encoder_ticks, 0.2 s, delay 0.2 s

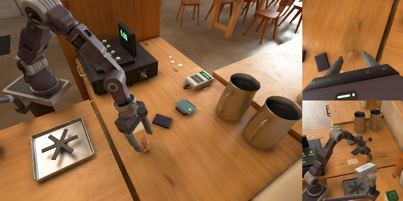R joints 16 41 11 99 -25 22 -152, 617 -126 66, 33 -8 -94, -24 -97 0, 73. Camera 725 -431 613, -18 67 -72, 96 26 1
2227,2516,2176,3178,1761,2296,313,73

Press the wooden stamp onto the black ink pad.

2218,2543,2162,3172,1752,2271,323,52
